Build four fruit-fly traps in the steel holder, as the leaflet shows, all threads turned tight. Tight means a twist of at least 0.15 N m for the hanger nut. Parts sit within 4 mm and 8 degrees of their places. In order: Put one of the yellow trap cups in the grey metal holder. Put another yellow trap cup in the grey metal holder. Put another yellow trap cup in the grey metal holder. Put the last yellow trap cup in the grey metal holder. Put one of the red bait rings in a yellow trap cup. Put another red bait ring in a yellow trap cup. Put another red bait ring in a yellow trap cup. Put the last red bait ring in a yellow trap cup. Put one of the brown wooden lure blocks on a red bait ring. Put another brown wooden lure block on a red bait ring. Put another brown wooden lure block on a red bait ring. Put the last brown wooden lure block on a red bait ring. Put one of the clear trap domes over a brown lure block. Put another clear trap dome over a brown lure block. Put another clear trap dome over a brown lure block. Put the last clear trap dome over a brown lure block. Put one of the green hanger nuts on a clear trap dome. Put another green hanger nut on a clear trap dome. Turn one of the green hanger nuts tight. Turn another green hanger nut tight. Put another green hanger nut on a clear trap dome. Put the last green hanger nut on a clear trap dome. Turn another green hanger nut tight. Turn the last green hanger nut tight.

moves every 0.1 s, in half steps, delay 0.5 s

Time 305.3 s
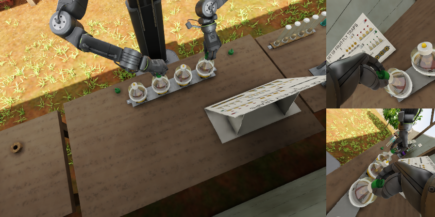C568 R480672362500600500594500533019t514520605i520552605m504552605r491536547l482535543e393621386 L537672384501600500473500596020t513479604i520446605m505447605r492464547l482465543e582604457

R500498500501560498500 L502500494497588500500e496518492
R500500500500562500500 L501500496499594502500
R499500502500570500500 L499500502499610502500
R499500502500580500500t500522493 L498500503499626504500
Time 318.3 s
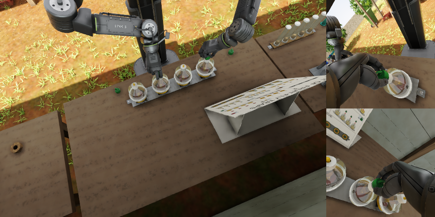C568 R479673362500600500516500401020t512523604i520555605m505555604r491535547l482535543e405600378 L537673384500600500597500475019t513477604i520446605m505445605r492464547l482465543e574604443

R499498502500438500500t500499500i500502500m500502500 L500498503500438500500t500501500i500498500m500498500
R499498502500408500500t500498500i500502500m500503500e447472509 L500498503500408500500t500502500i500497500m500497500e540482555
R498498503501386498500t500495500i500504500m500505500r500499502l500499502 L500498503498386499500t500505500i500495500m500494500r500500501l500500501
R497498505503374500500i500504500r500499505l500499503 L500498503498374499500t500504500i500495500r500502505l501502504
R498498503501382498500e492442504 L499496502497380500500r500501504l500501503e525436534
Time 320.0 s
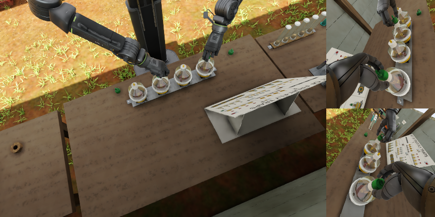C568 R479673362497600499599503511033t513516604i520562605m505562605r491534555l482532550e396595380 L537673386501600503531497595034t512484605i520437605m505437606r492466555l482467550e584594459

hold
hold
R498498503
R499498502499500502500 L499500502
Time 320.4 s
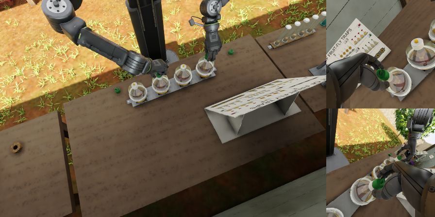C568 R479673362500600500569500572033t513516604i520562605m505562605r491534555l482532550e407604378 L538673385500600501462499592034t512484605i520437605m505437606r492466555l482467550e581601453

Lt500499500m500502499
R499500502499502502500t500505500i500495500m500496500 Lt500495500i500505500m500506499
R499500502499504502500 L499500502500504503500
R499498502497506500500i500495500m500496500 L499500502500506503500t500495500m500505500
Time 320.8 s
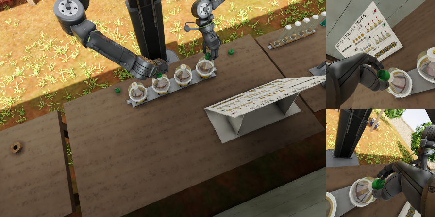C568 R479672362500600501551499586033t513516604i520562605m505562605r491534555l482532550e411604378 L537672385501600500443501582034t512484605i520437605m505437606r492466555l482467550e579602450

R499498502497508500500t500504500i500495500m500496500 L499500502500508503500t500495500i500505500m500504500
R499498502500518500500i500496500m500496500 L499500502500516500500t500495500m500504500
R499498502500532500500t500499500m500496500 L499500502500530500500t500496499i500501500m500501500
R499500502500560500500t501508498i499497499m500498499 L499500502500560500500t501488496i500504498m500504498r500500498l500499499e521480532
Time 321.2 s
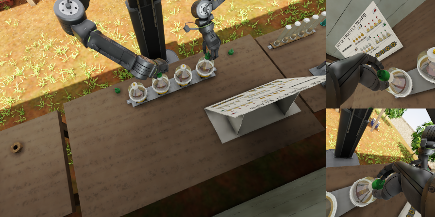C568 R479672362500600500552500586029t513518604i520560605m505560605r491534555l482532550e411604378 L537672385501600500443500582029t512482605i520440605m505440605r492466555l482467550e579602450

R499500502498590499500t502516496i499494498m500496498r500500498l500501498e434480507 L499500502500592500500t502480493i499507497m500507496l501500498
R499498502498614499500t503522493i498492497m500493497l501500498 L499500502500616500500t502480493i499509497m500509496r500500498
R499498502498628499500i498491497r500500498l501500498 L498500503500628503500t501481494i499510498r500500498l501500498
R500498503500616497500t503520494i498489497m500491497r500500498l501500498e471424504 L499498502498616503500r500500498l500500498e497428498
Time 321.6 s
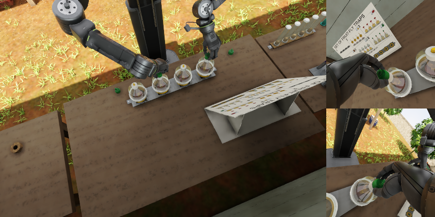C568 R479672362499600500560501580023t512520605i520555606m505556605r491534555l482532550e409603378 L537673385500600500451500587022t513479605i520443606m505444605r492466555l482467550e580601452

R502498504499592494500t503519494r500500498l500500498 L500498500498592503500t500482494r500500498l500500498
R502498501501570496500i499488497r500500498l500500498 L504498498496568502500i498510497r500500498l500500498e477434467
R499498502501558498500r500500498l500500498e537428499 L506498495497556500500e488474482
R498498506503554500500 L503500495497552500500r500500498l500499498e505530503
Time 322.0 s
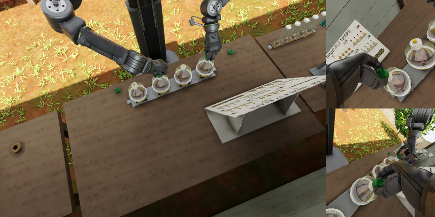C568 R479673362498600499591503542020t512523604i520556605m505556605r491534553l482533548e397598379 L537673385500600502499498600020t514476604i520443605m505445604r492466553l483467548e584595458

R501500508503566500500r500500498l500501498e463554504 L498500499498568499500t500484495i499508498m500507498r500500498e517584521
R501500506498592499500 L498498503500592500500t500486496i499507498m500506499r500500498l500499498
R498498496496616499500 L498498506499614502500t500483495i499509498m500507498r500499498
R498498489494630498500r500501498l500501499e514580498 L498498503499628504500t500481494i499510497m500508497l500499499
